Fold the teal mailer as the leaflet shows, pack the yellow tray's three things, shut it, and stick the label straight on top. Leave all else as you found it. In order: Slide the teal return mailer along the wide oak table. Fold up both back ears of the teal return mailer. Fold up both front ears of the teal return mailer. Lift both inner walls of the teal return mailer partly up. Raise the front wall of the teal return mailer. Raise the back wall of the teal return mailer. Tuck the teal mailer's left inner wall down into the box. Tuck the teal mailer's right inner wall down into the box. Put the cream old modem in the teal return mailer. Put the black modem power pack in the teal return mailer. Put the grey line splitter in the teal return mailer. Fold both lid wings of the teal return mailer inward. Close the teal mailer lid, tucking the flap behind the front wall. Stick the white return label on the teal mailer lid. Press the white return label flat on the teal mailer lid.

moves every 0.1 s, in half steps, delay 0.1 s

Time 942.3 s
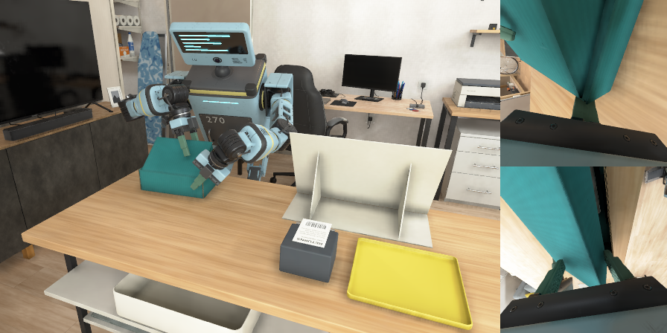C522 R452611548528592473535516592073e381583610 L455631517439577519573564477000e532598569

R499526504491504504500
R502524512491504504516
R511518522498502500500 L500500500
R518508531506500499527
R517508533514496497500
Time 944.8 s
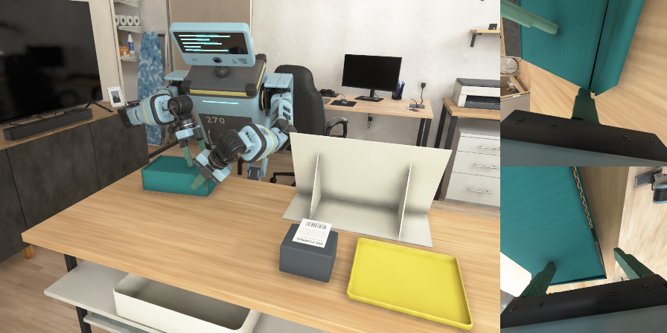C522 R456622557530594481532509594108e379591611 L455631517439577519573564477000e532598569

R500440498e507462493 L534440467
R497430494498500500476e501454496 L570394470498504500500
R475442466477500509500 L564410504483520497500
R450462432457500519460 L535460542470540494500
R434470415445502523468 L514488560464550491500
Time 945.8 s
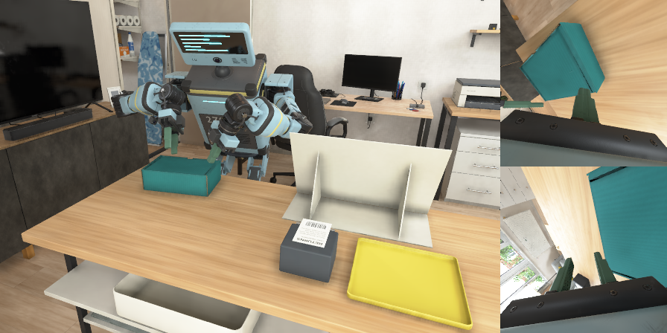C522 R435602529506569428523569569039e372580614 L469611529456589514546535418000e545591568

R440494420441502524500 L513486557464550491500
R440494420441502524493 L511486557464552493500
R440492424441502524500 L511486557464550493500
R443492430445502523500 L511486557464550493500
R468496459466502513500 L511484555464550493500
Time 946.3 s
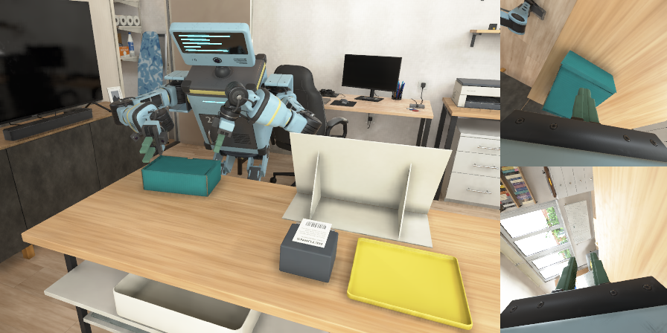C522 R418599508494524403505597524026e369588617 L472607545466594500503501400000e554590569

R489500486 L510486551466548492500
R500500498498500500500 L507492533479530496500
hold
L500500500502502500500
hold
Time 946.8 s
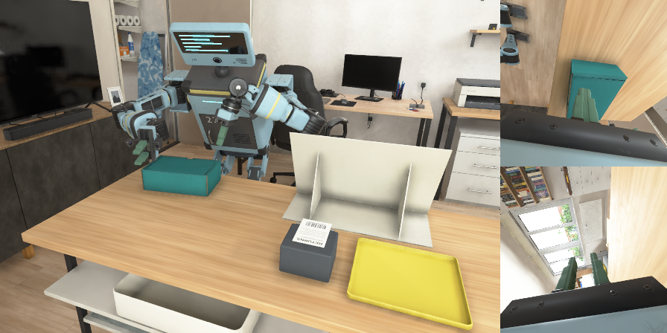C522 R416599504493514401501599514026e369593617 L474604554468594489476481405000e558589570

hold
hold
hold
L500500500
hold
L500500502
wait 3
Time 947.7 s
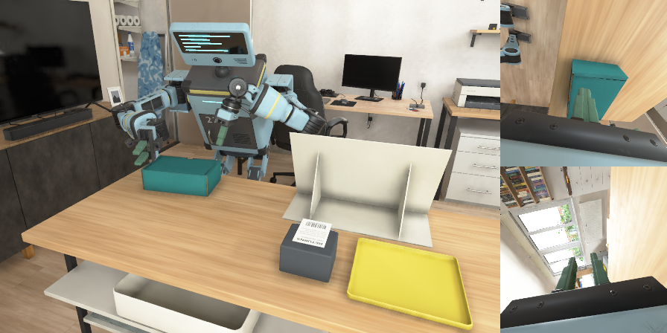C522 R416599504493514401501599514026e369593617 L474604554468594490475482405000e558589570

Re496484501
Re497468496
R500498500e495452497
Re497448496
Re501448496
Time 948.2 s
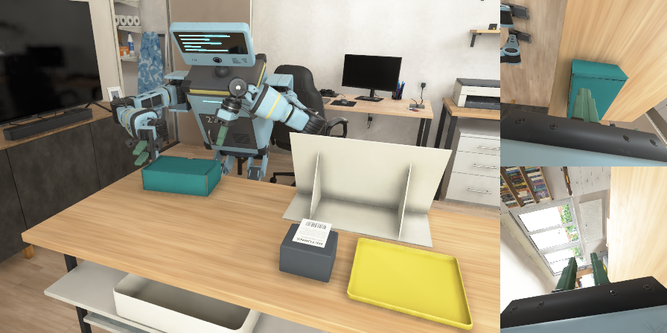C522 R416599504493514401501599514026e369587617 L474604554468594490475482405000e558588570

Re505450495
Re509448494
R500500500e509448496
Re511456496
hold
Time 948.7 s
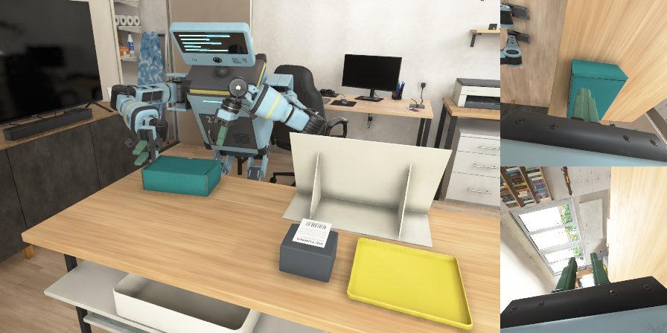C522 R416599504492514401501599514026e371571615 L474604554468594491475482405000e558589570

R500498500
R498500500500500500500
hold
R500500500
B500500501
B503501508
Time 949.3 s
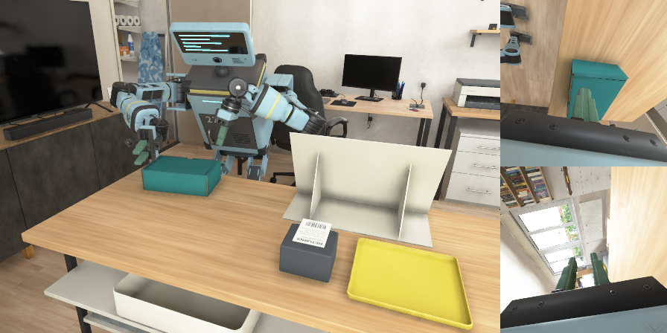C522 R416599504492514401501599514026e371571615 L474604554468594490475482405000e558588570

B508503521
B514505536
B519507549
B522509560
B524510567
